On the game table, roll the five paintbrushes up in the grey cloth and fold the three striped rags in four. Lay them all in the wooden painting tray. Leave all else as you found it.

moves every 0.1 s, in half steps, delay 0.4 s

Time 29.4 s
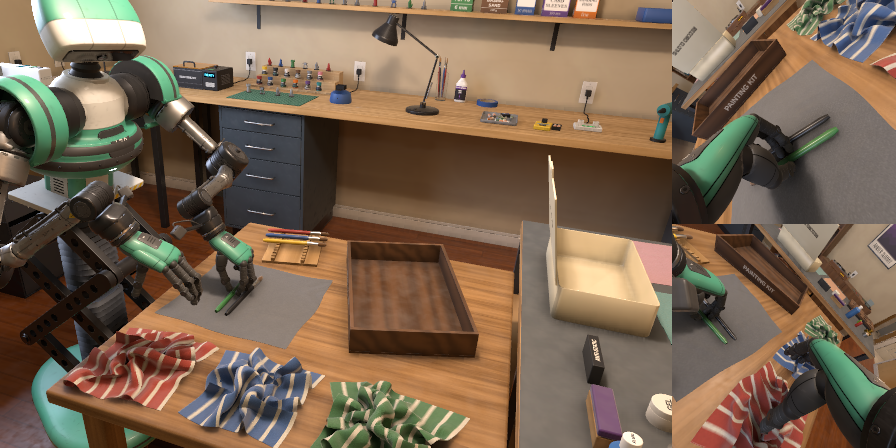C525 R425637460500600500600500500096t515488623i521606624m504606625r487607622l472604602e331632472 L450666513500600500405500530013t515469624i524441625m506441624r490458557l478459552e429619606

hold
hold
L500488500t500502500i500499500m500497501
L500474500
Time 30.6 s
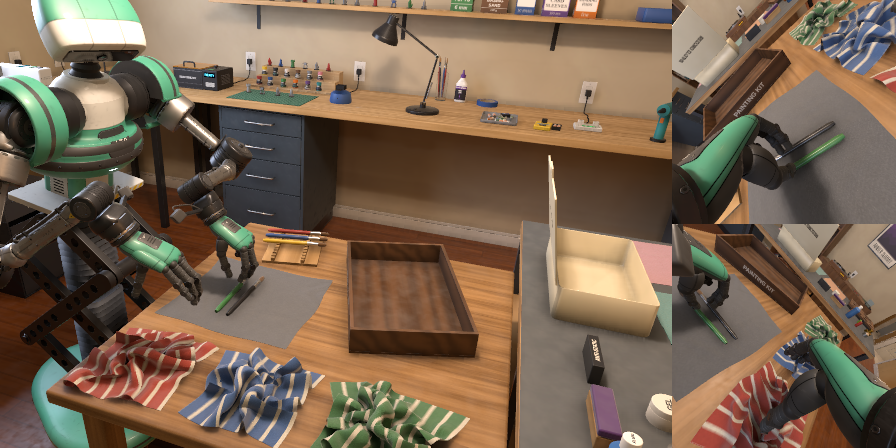C525 R425637460500600500600500500096t515488623i521606624m504606625r487607622l472604602e331632472 L451656514500600500406500534019t515470624i524437625m506435626r490459560l478459555e433615608

L527498552499534502500l500500501
L529496550500534500500
L529496550500534500500e502468565
L529496550500534500500
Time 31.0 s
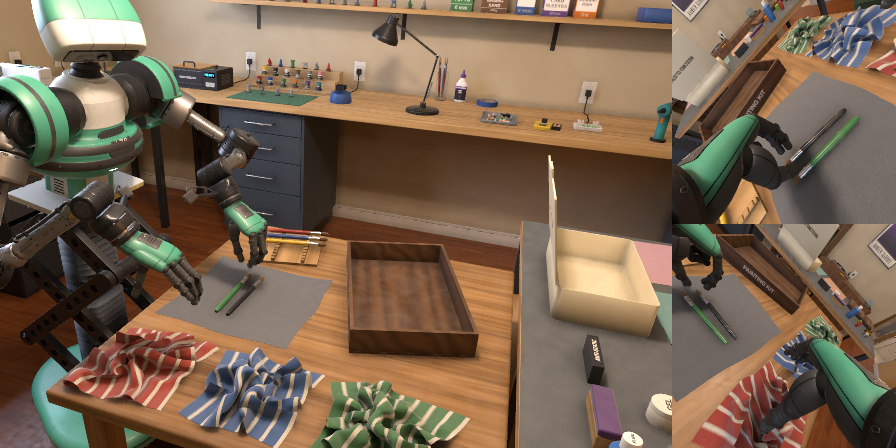C525 R425637460500600500600500500096t515488623i521606624m504606625r487607622l472604602e331632472 L456652524501600500416501555019t515470624i524436625m506436626r490460565l479461559e435612623

L527496552500534500500
L527496552499534502500
L529498552499534502500
L529496550500534500500
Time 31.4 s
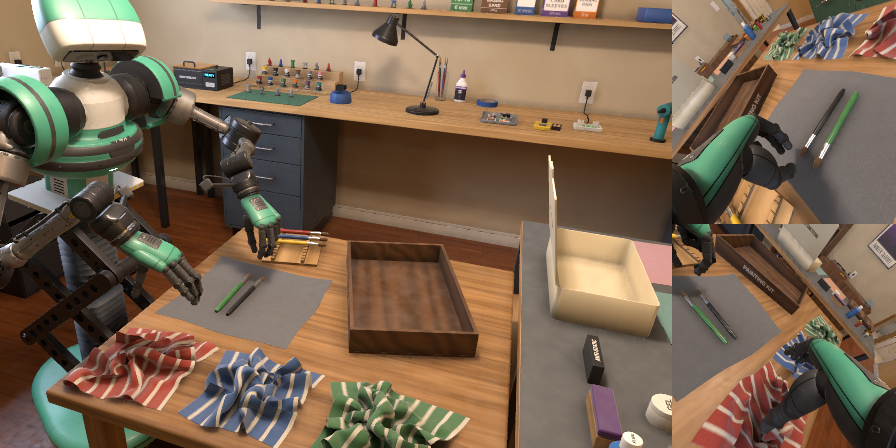C525 R425637460500600500600500500096t515488623i521606624m504606625r487607622l472604602e331632472 L462651535500600500432500574019t515470624i524436625m507436626r490460566l478461560e436607638

L529496550500536500500
L529496550500536500500
L529496550500534500500
L527496550500534500500
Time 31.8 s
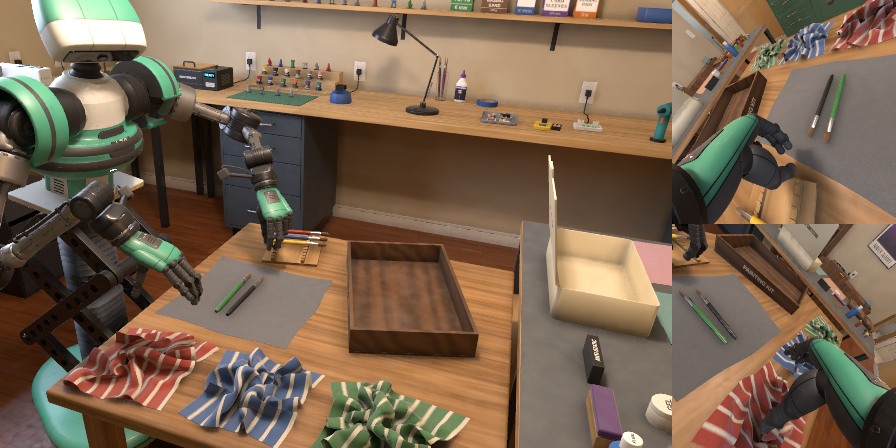C525 R425637460501600500600499500096t515488623i521606624m504606625r487607622l472604602e331632472 L468651546500600500453500588019t515470624i524436625m507436626r490460566l478461560e434601649

L527498552500534500500
L527500550500534500500
L526508547500532500500
L522518540500528500500e503496497
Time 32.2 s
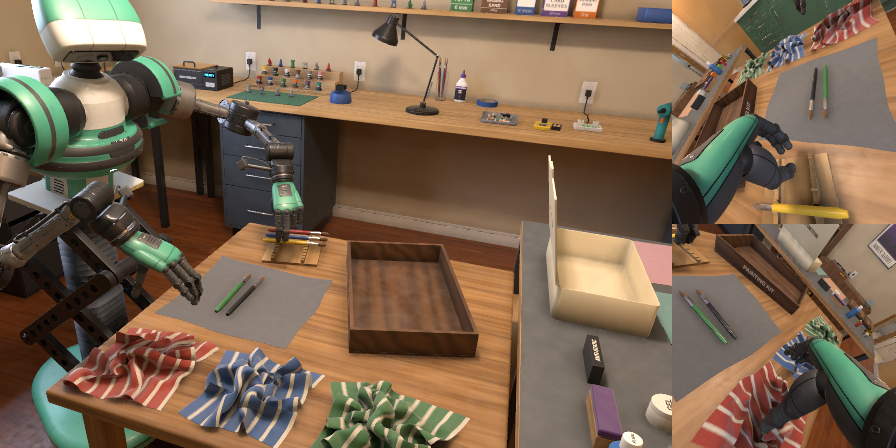C525 R425637460500600500600500500096t515488623i521606624m504606625r487607622l472604602e331632472 L473650555500600500473500596019t515470624i524436625m507436626r490460566l478461560e432597655

L515534527500520500500e502504494
L509542513500510500500
L501544504500504500500
L502536501
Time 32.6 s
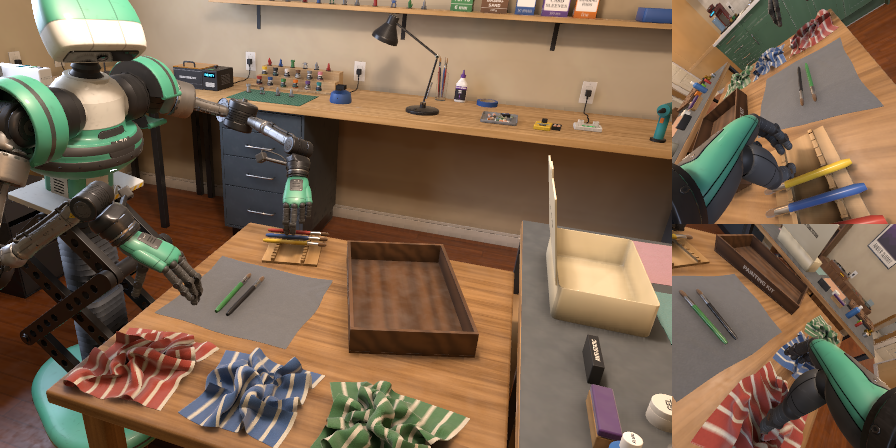C525 R425637460500600500600500500096t515488623i521606624m504606625r487607622l472604602e331632472 L480650567500600500500500600019t515470624i524436625m507436626r490460566l478461560e431596657

L500528500
L500520500
L500510500
hold
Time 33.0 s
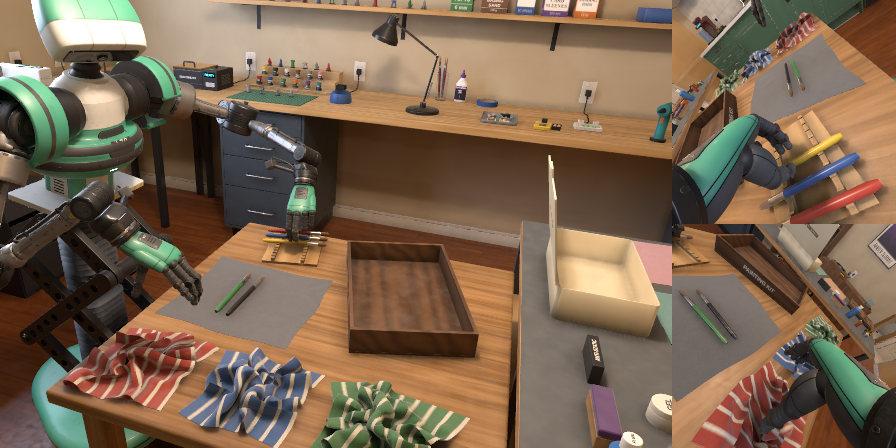C525 R425637460500600500600500500096t515488623i521606624m504606625r487607622l472604602e331632472 L482658571500600500509501600019t515470624i524436625m507436626r490460566l478461560e432598655

hold
hold
Lt500495500i500505500m500506500
hold
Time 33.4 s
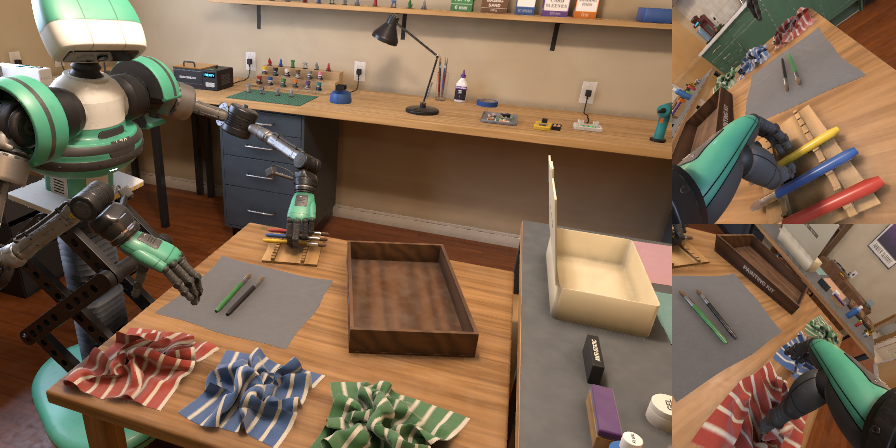C525 R425637460500600500600500500096t515488623i521606624m504606625r487607622l472604602e331632472 L482663571500600500509500600019t515470624i524436625m507436626r490460566l478461560e431600654

L499500502i500505500m500506500
Lt501499499i500500499m500501499
Lt501495498i500501499m499502498r500500498l501500498
Lt501494498i500501499r500500497
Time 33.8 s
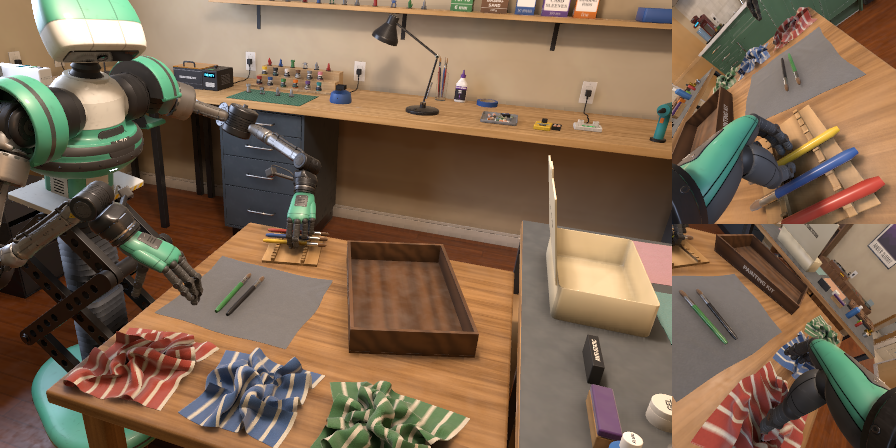C525 R425637460500600500600500500096t515488623i521606624m504606625r487607622l472604602e331632472 L482663571500600500509500600015t515468624i524439625m507438626r490460566l478461560e431600654

Ll501500497
Li499502500r500500497
Lr500500497l500500498
Ll500500498
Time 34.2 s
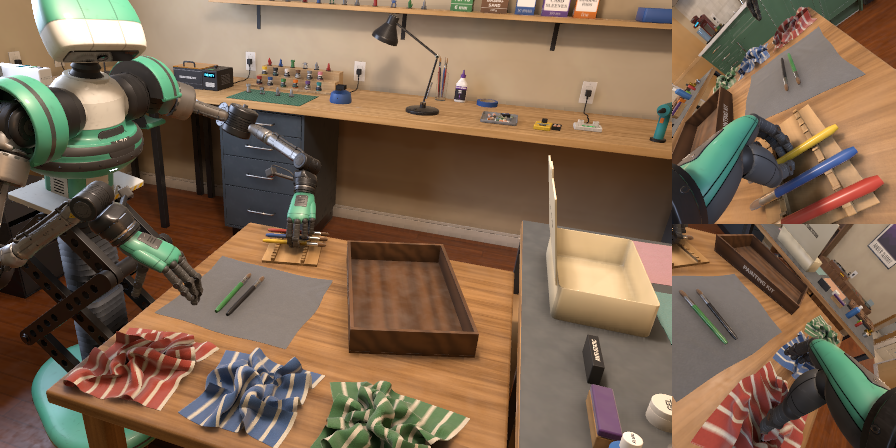C525 R425637460500600500600500500096t515488623i521606624m504606625r487607622l472604602e331632472 L482663571500600500509500600009t515466624i524441625m506441625r490460565l479461559e431600654

Lm500503499r500500497l500499498
Ll501499498
Lt500495499r500499498l500499498
Li500502499l500499498
Lr500499499
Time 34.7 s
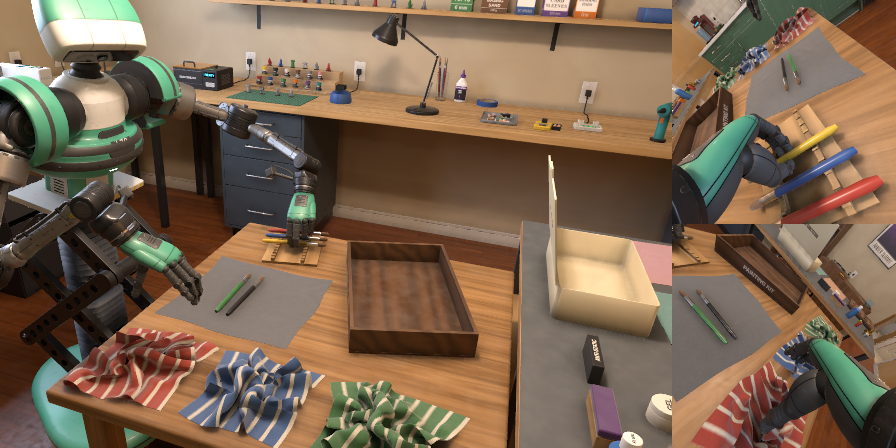C525 R425637460500600500600500500096t515488623i521606624m504606625r487607622l472604602e331632472 L482663571500600500509500600009t515465624i523442625m506441625r490460560l479460555e431600654

L500492500r500499499
L499480502
L496464499500498500500
L494454492500494500500
L485458479502486501500
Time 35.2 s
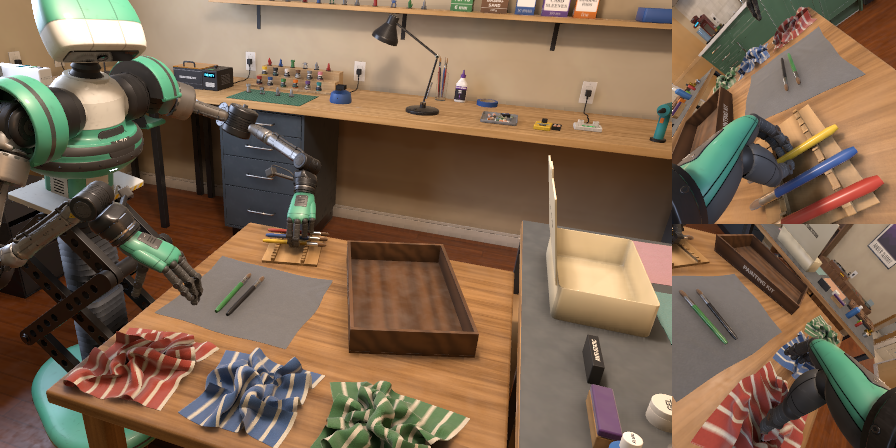C525 R425637460500600500600500500096t515488623i521606624m504606625r487607622l472604602e331632472 L482663571500600500509500600008t515465624i523442625m506442625r490459558l478459552e431600654

L475474466502476501500
L467490457500470500500
L466498453500468500500
L466502453500468500500e504498495
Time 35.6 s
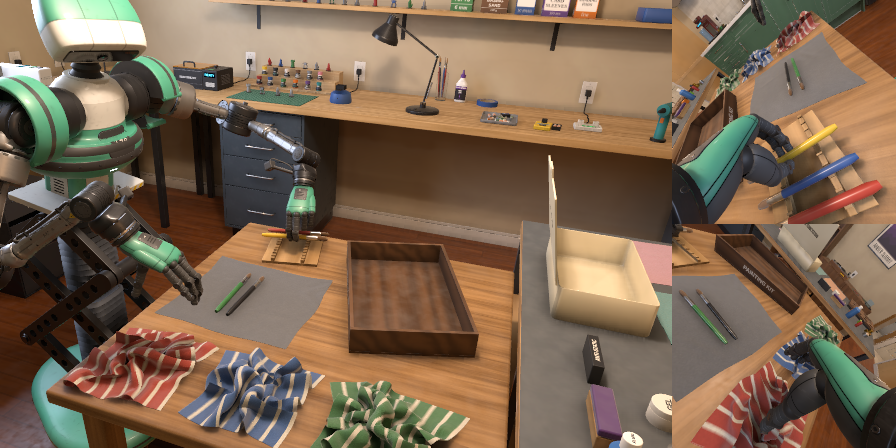C525 R425637460500600500600500500096t515488623i521606624m504606625r487607622l472604602e331632472 L481657570500600499508500600008t515465624i523442625m506442625r490458558l478459552e431598656

L466502453500468500500
L466500453500468500500
L464502452500466500500
L464502452500466500500
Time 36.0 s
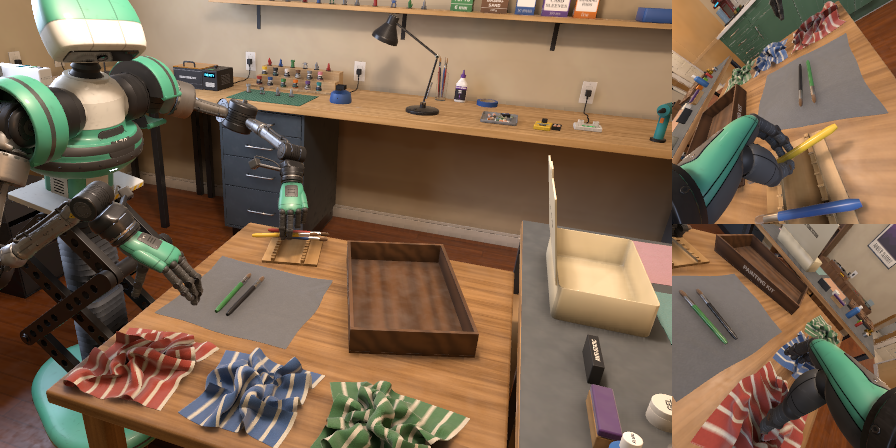C525 R425637460500600500600500500096t515488623i521606624m504606625r487607622l472604602e331632472 L475654562500600500488500599008t515465624i523442625m506442625r490458558l478459552e431597656

L466502453500466500500
L466500453500468500500
L466500453500468500500
L466502453500468500500
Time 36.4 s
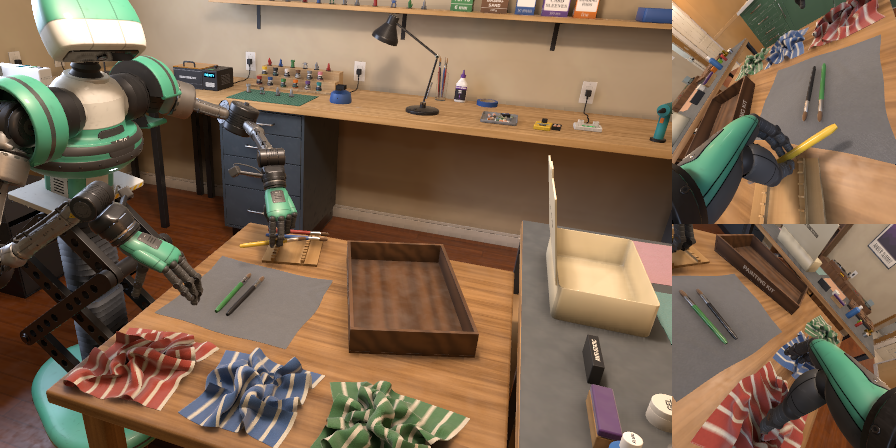C525 R425637460500600500600500500096t515488623i521606624m504606625r487607622l472604602e331632472 L469654553500600500468500595008t515465624i523442625m506442625r490458558l478459552e432599653

L468502453500466500500
L466502453500466500500t499495499i500503500m500502500e507526442
L464500452500468500500
L466500453500468500500
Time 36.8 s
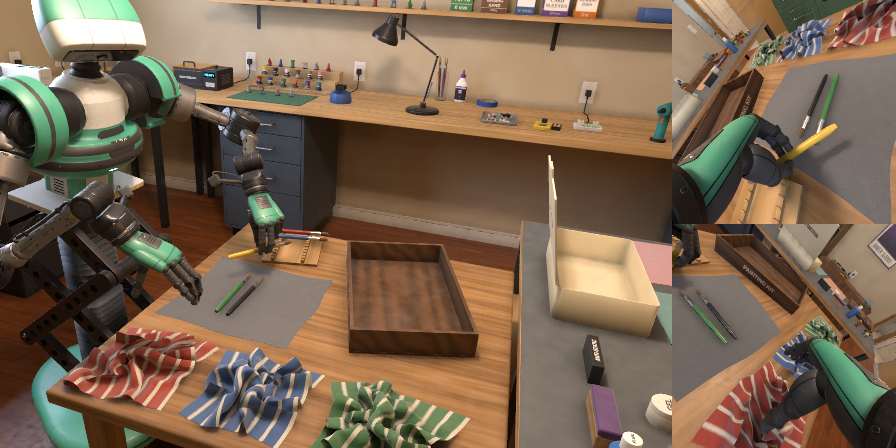C525 R425637460500600500600500500096t515488623i521606624m504606625r487607622l472604602e331632472 L461654542500600500444500583008t515465624i523442625m506442625r490458558l478459552e434604646

L466502453500468500500t500494499i499504499m500504499
L466502453501466498500
L466502453501468498500
L467508455500470500500
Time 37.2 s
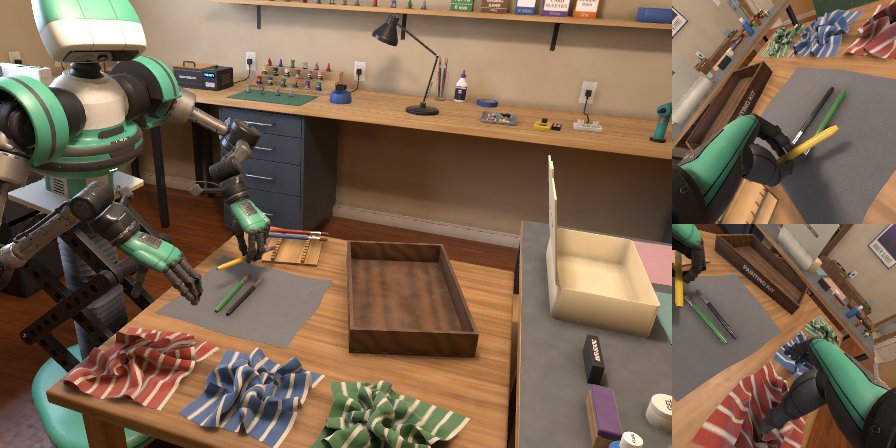C525 R425637460500600500600500500096t515488623i521606624m504606625r487607622l472604602e331632472 L454655531500600500426500567008t514465624i524442625m506441625r490458558l478459552e435610634

L472522461500472500500t501495498i500503499m500503499
L479534471500480500500i500502499m500502499r500500501l500500501e484514456
L489542486t501496499r500500502l501501502
L504538495500498500500t501495499m500503499
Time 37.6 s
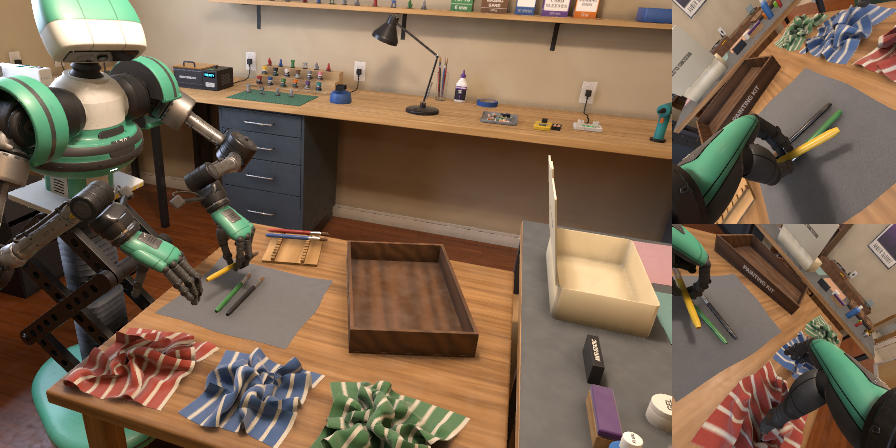C525 R425637460500600500600500500096t515488623i521606624m504606625r487607622l472604602e331632472 L448655523500600500413500550008t514465624i523443625m506442626r490458558l478459552e433615619

L512528495t501493498i499503499m500504498
L519514493r500500499l500500499
L516506494
L513502498i500504499m500501500r500499498l500499499
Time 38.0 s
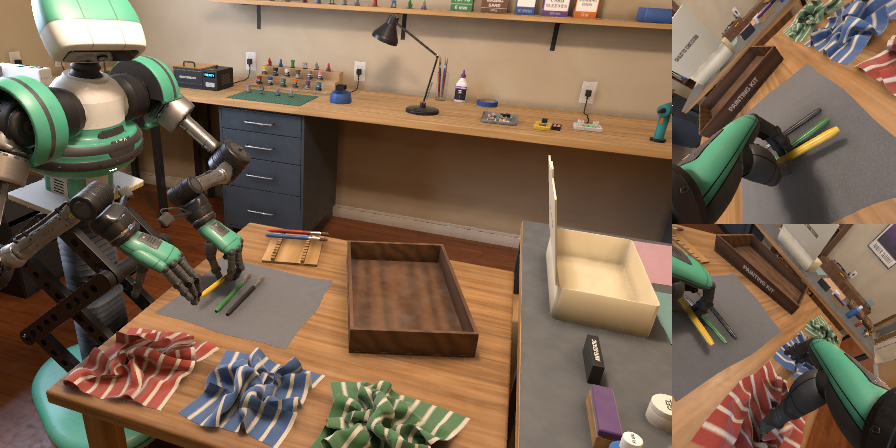C525 R425637460500600500600500500096t515488623i521606624m504606625r487607622l472604602e331632472 L443662515500600500406500535008t514465624i524442625m506442626r490458559l478459553e430619609

Lt500492498
hold
hold
hold
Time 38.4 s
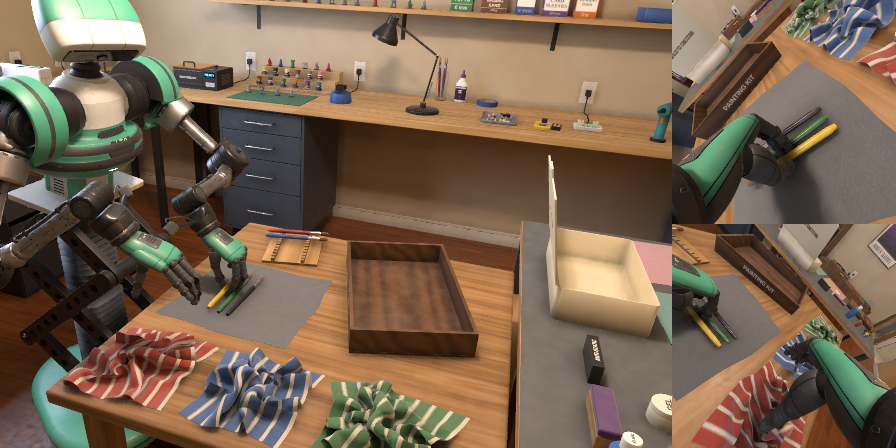C525 R425637460501600500600499500096t515488623i521606624m504606625r487607622l472604602e331632472 L446665514500600500406500535008t515466624i523443625m506444624r490458559l479460553e429619608

L499504502t500496499i500502499m500501500
L498504501t500499500i500501500m500501500
Lt500501500i500499500m500499500
L499502502500500500500t500501500i500498500m500498500
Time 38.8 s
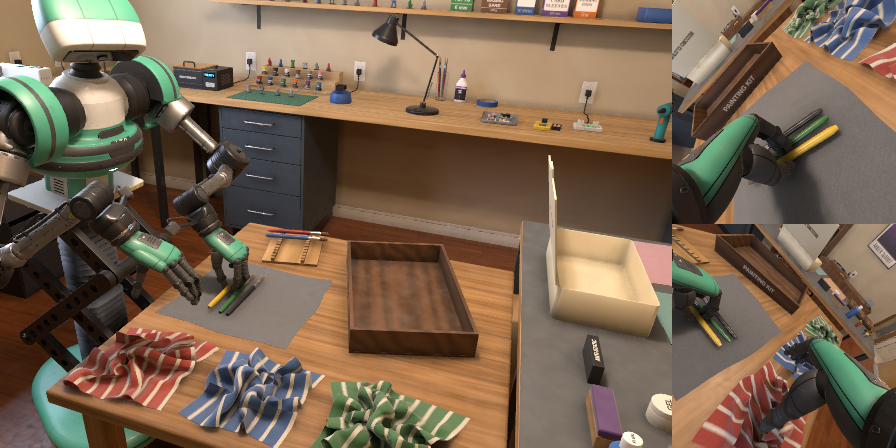C525 R425637460500600500600500500096t515488623i521606624m504606625r487607622l472604602e331632472 L446665514500600500406500535008t515466624i524443625m507443625r490458558l479459553e429619608

Lt500502500i500497500m500497500
Lt500502499i500497500m500496500
Lm500496500
L500494500t500502500i500497500m500494501
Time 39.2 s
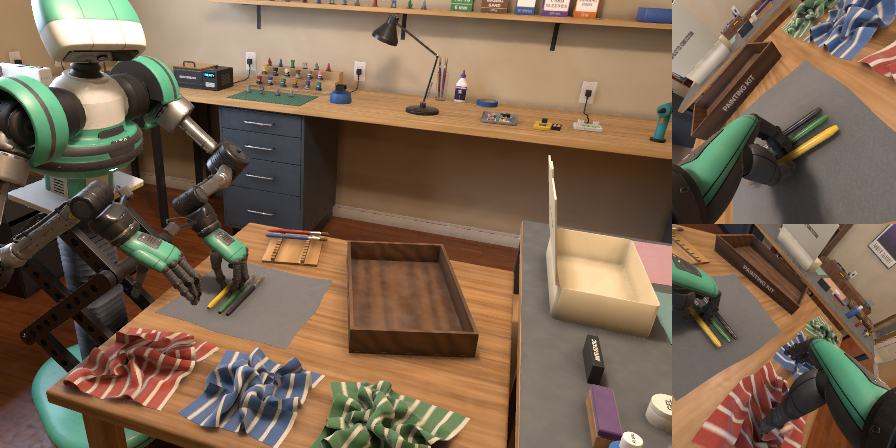C525 R425637460500600500600500500096t515488623i521606624m504606625r487607622l472604602e331632472 L446666514500600500406500534009t515467625i524443625m507443625r490458558l479459553e429619608

L500484500m500494501
L500468500i500498500m500496501
L499454502m500499500r500500502l500501502
L504448509500504500500i500499500e517480507
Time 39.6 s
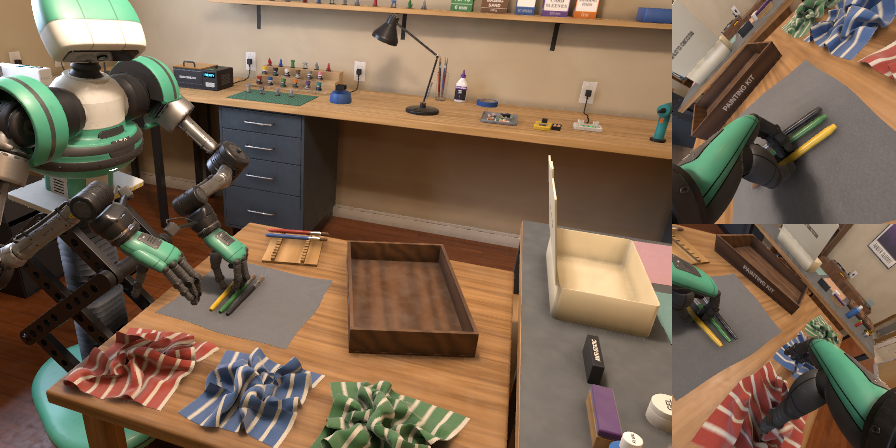C525 R425637460500600500600500500096t515488623i521606624m504606625r487607622l472604602e331632472 L446666514500600500406500534014t515470624i524439625m506441624r490458558l479459553e429620608

L514450525500514500500r500503504l501502503
L524460540500524500500r500502504l501501503
L531478553500530500500r500500502l501501503
L533490558500534500500r500500502l500501502
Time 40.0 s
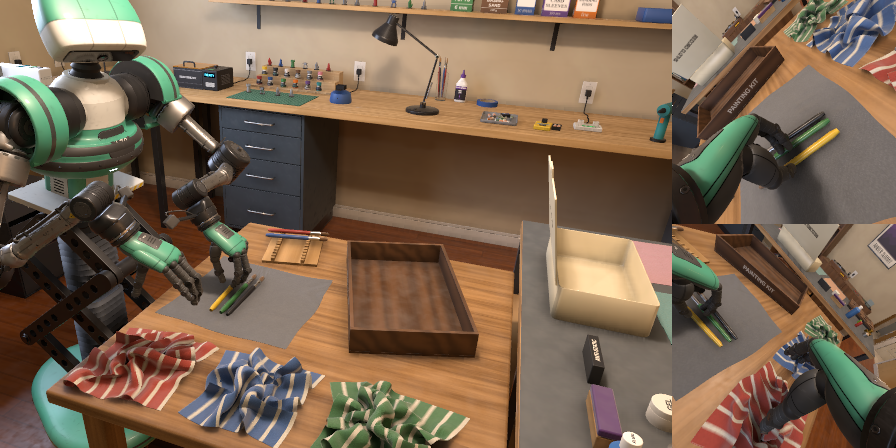C525 R425637460500600500600500500096t515488623i521606624m504606625r487607622l472604602e331632472 L446660514500600500406500534020t515471625i524437625m506435625r490458558l478459553e430618608

L531496559500534500500r500500502l500500502
L531496557500534500500
L533496558499534502500r500500502e502466578
L533496558499534502500l500500501
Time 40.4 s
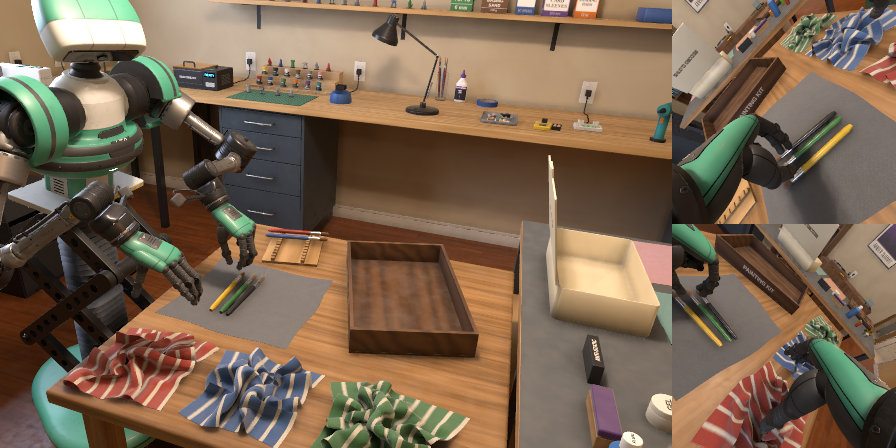C525 R425637460500600500600500500096t515488623i521606624m504606625r487607622l472604602e331632472 L450652522500600500412500548020t515471625i524436625m506436625r490460563l479461557e434614619

L533498558500532500500
L533498558500532500500
L533498558500534500500
L533496558500534500500
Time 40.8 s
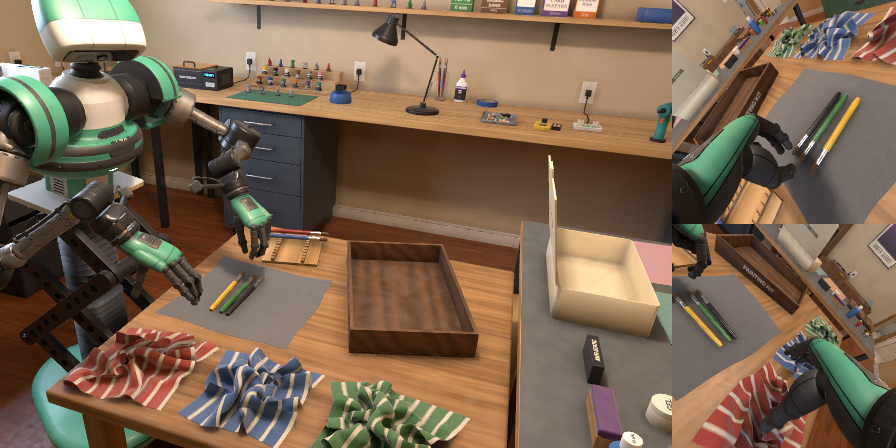C525 R425637460500600500600500500096t515488623i521606624m504606625r487607622l472604602e331632472 L457651534500600500427500568020t515471625i524436625m506436625r490460565l479461559e435609636

L533496558500534500500
L533496558500534500500
L533498560499534502500
L533498560499534502500
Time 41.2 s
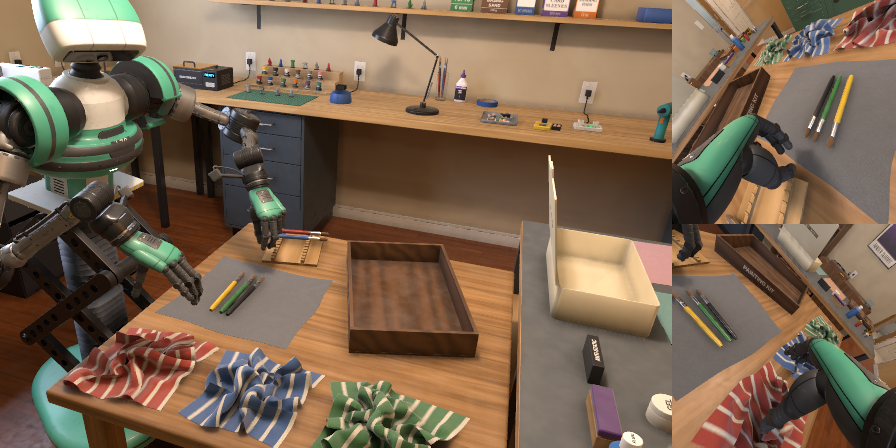C525 R425637460500600500600500500096t515488623i521606624m504606625r487607622l472604602e331632472 L463651544500600500443500582020t515471625i524436625m506436625r491460566l479461559e433602650

L533498558500534500500
L532498555500534500500
L531498557500534500500
L530502555500534500500
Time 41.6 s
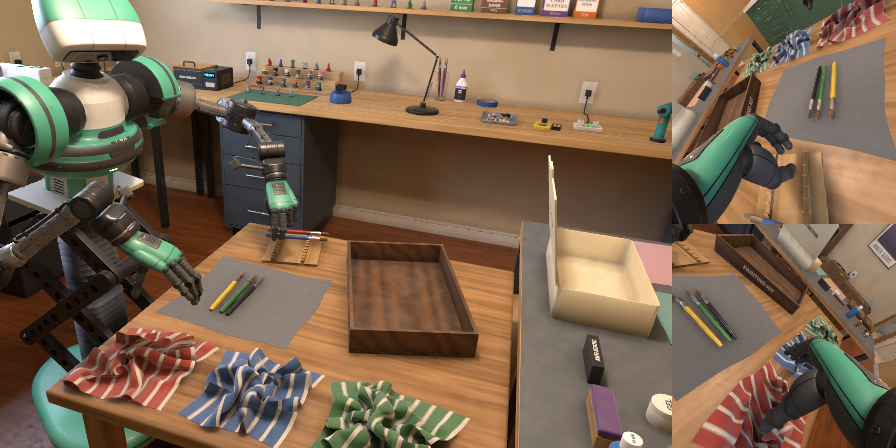C525 R425637460500600500600500500096t515488623i521606624m504606625r487607622l472604602e331632472 L471650558500600500467500595020t515471625i524436625m506436625r491460566l479461559e430596658

L527512550500530500500e502496499
L522526540500524500500
L514538525500514500500
L505544510500508500500
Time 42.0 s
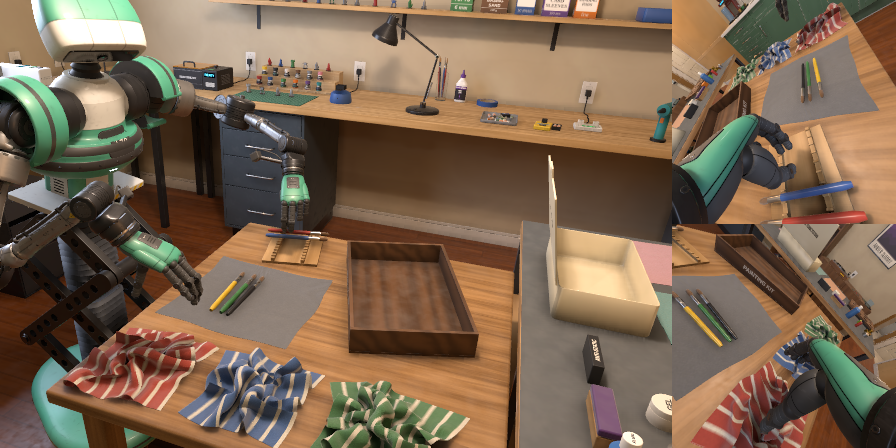C525 R425637460500600500600500500096t515488623i521606624m504606625r487607622l472604602e331632472 L478650570500600500491500600020t515471625i524436625m506436625r491460566l479461559e429594661

L501540502
L500532500
L500526500
L500518500
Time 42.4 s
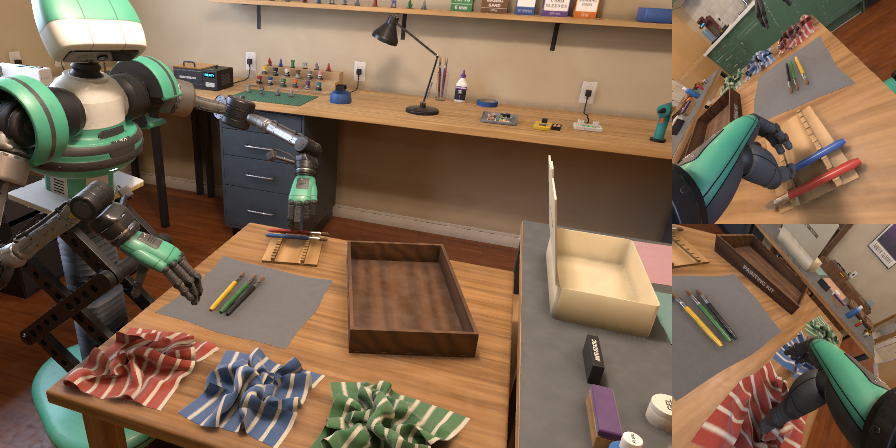C525 R425637460500600500600500500096t515488623i521606624m504606625r487607622l472604602e331632472 L482654579500600499508501600020t515471625i524436625m506436625r491460566l479461559e429595661

L500508500
hold
hold
Lt500494499i500504500m500504500
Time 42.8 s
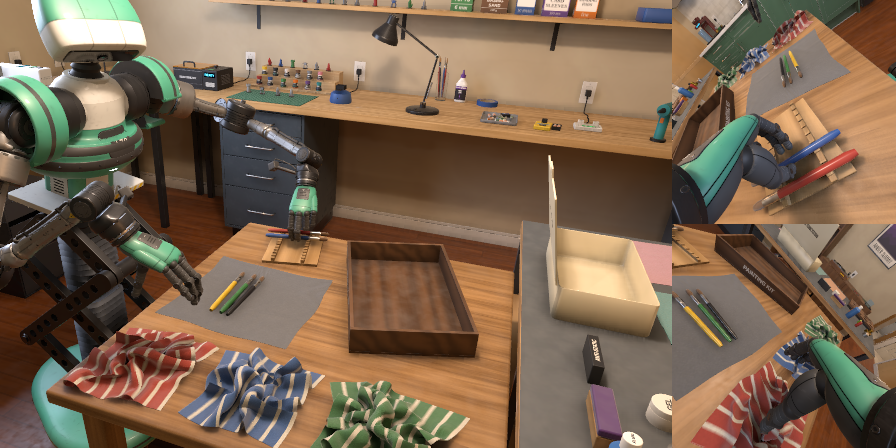C525 R425637460500600500600500500096t515488623i521606624m504606625r487607622l472604602e331632472 L482662579500600499510501600020t515471625i524436625m506436625r491460566l479461559e429598659

L499500502
Lt500494500i500504500m500504500
Lt500501500
Lt501497499r500500499l500500499
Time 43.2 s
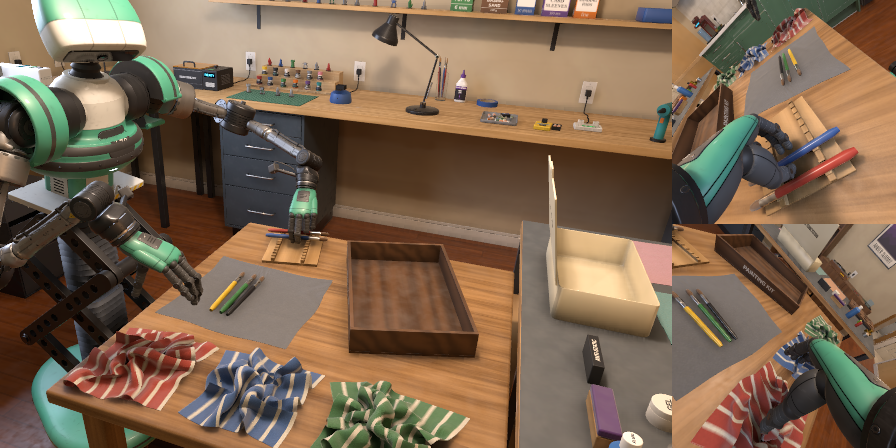C525 R425637460500600500600500500096t515488623i521606624m504606625r487607622l472604602e331632472 L482663579500600499510501600020t515471625i524436625m506436625r491460566l479461559e429598659

Lt501495498i499501499m500501499r500500497l501500497
Lt501493498i499503499m500503499
Lr499500497
L500498500r499500497l500500498
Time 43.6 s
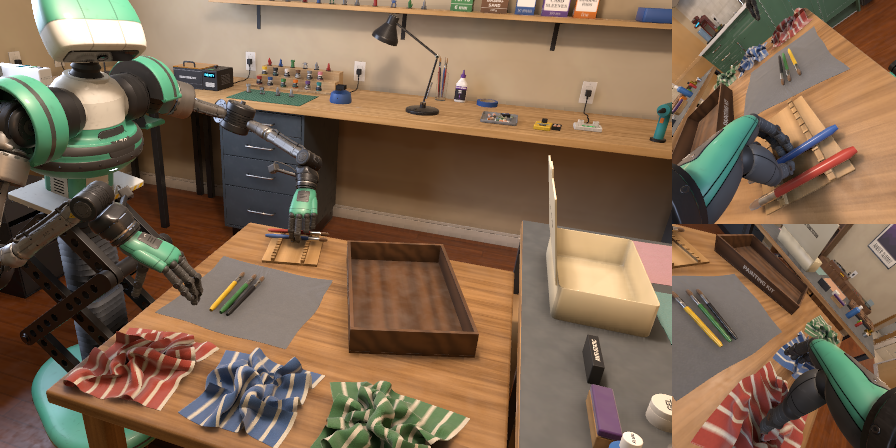C525 R425637460500600500600500500096t515488623i521606624m504606625r487607622l472604602e331632472 L482663579500600499510501600011t515467625i524441625m506440625r491460566l479461559e429598659

Ll500500498
Lr500500497l500499498
L499500502l501499498
hold
